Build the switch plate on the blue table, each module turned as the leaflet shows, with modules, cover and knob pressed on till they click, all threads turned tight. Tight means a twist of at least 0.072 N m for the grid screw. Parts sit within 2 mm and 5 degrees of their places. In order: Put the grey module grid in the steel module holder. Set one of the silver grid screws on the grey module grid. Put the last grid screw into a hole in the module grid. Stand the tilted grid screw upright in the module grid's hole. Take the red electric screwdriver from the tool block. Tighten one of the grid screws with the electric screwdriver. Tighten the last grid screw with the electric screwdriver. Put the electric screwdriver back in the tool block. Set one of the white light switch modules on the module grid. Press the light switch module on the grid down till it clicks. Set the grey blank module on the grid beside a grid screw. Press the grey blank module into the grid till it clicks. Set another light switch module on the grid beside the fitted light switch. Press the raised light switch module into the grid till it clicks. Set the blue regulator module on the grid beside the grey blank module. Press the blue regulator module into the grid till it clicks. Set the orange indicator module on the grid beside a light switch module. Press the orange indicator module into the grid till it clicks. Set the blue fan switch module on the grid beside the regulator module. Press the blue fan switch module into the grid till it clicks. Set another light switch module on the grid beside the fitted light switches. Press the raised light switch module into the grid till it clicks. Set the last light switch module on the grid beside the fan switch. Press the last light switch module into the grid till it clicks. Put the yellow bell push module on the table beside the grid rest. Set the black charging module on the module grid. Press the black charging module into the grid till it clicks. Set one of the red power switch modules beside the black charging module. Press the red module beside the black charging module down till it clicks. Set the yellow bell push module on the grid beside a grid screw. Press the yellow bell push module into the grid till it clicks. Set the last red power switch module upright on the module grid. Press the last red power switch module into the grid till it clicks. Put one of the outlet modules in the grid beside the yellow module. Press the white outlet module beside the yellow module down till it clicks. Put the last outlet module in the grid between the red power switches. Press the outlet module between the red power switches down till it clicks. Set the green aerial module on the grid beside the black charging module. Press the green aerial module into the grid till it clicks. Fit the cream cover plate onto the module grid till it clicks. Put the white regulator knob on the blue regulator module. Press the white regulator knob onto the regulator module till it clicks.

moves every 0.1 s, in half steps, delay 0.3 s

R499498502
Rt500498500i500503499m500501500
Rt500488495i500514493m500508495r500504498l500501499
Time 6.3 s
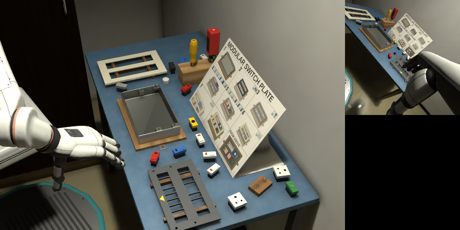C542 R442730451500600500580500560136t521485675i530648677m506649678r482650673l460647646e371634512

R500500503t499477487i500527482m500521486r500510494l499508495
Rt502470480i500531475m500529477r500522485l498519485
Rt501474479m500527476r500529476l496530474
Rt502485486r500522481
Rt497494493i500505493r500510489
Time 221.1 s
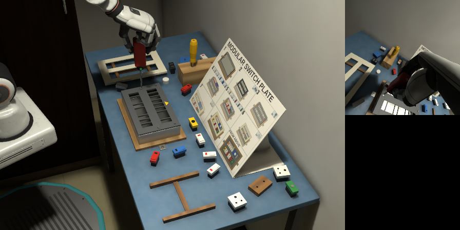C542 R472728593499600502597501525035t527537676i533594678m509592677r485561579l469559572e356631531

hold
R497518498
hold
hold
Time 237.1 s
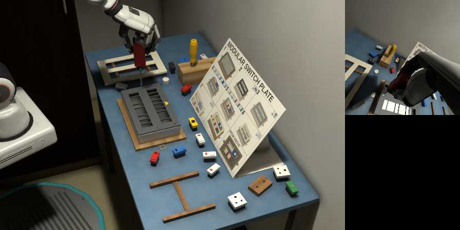C542 R472728593499600502599501517035t527536676i534593678m509592677r485561579l469559572e357631531

hold
hold
hold
hold
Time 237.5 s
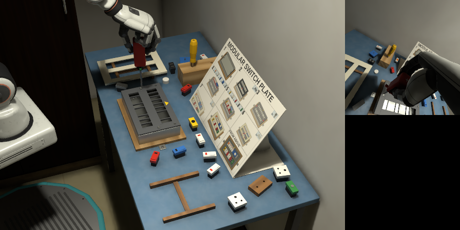C542 R472728593499600502599501516035t527536676i534593678m509592677r485561579l469559572e357631532

hold
hold
hold
hold
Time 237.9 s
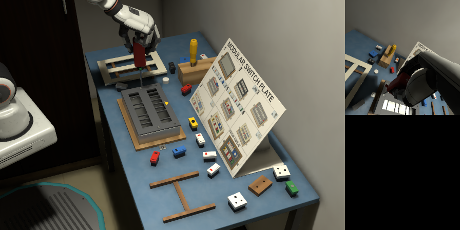C542 R472728593499600502599501516035t527536676i534593678m509592677r485561579l469559572e357631532

hold
hold
hold
hold
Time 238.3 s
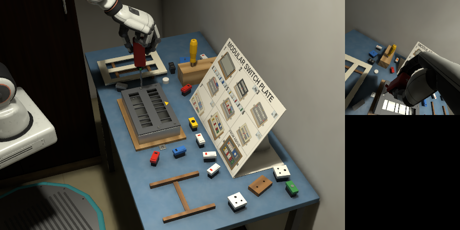C542 R472728593499600502599501516035t527536676i534593678m509592677r485561579l469559572e357631532

hold
hold
hold
hold
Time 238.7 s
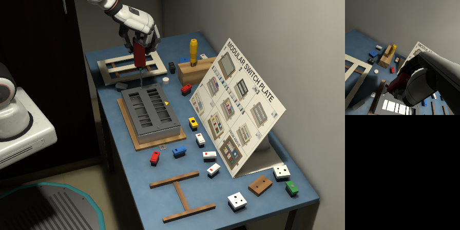C542 R472728593499600502599501516035t527536676i534593678m509592677r485561579l469559572e357631532

hold
hold
hold
hold
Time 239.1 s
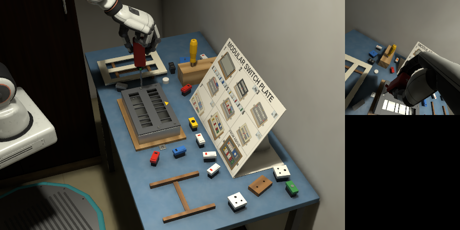C542 R472728593499600502599501516035t527536676i534593678m509592677r485561579l469559572e357631532

hold
hold
hold
hold
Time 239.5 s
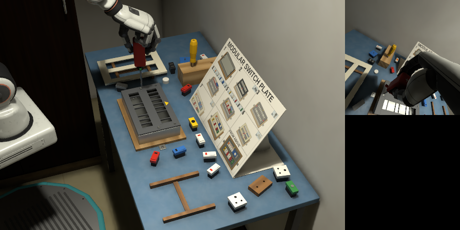C542 R472728593499600502599501516035t527536676i534593678m509592677r485561579l469559572e357631532

hold
hold
hold
hold
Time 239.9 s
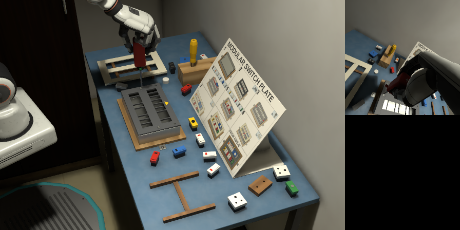C542 R472728593499600502599501516035t527536676i534593678m509592677r485561579l469559572e357631532

hold
hold
hold
hold
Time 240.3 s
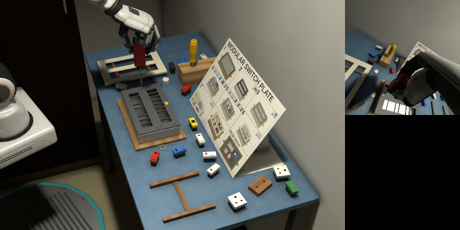C542 R472728593499600502599501516035t527536676i534593678m509592677r485561579l469559572e357631532

hold
hold
hold
hold
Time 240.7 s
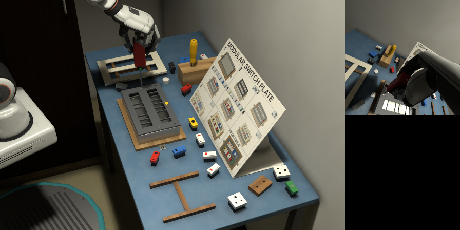C542 R472728593499600502599501516035t527536676i534593678m509592677r485561579l469559572e357631532

hold
hold
hold
hold
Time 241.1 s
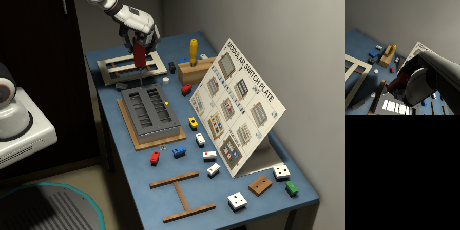C542 R472728593499600502599501516035t527536676i534593678m509592677r485561579l469559572e357631532

hold
hold
hold
hold
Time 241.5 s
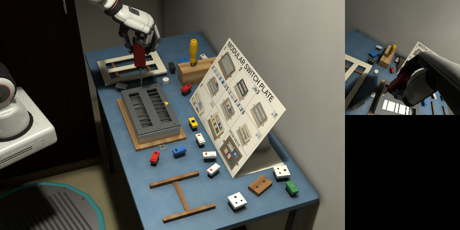C542 R472728593499600502599501516035t527536676i534593678m509592677r485561579l469559572e357631532

hold
hold
hold
hold
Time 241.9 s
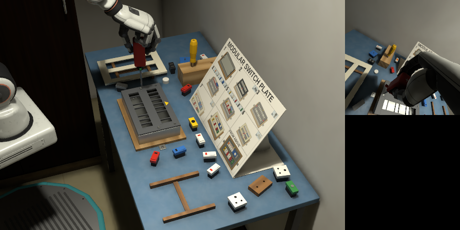C542 R472728593499600502599501516035t527536676i534593678m509592677r485561579l469559572e357631532

hold
hold
hold
hold
